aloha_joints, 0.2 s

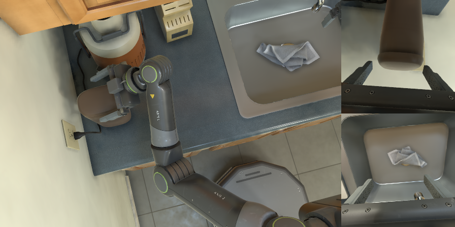R joints 48 11 68 13 -115 8, 641 -234 1099, 0 0 -100, 0 100 0, 110. L joints 33 35 87 -24 -113 69, 549 567 1197, -1 81 -59, -100 -1 1, 110. Torso joints 916. Camera 291 427 2151, 17 -4 -98, -24 -97 0
[0.579, 0.609, 1.519, -0.415, -1.967, 1.203, 1.00, 0.840, 0.194, 1.189, 0.233, -2.005, 0.142, 1.00, 0.916]

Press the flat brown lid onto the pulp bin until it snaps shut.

[0.588, 0.588, 1.570, -0.459, -1.989, 1.156, 1.00, 0.840, 0.195, 1.188, 0.234, -2.005, 0.142, 1.00, 0.916]
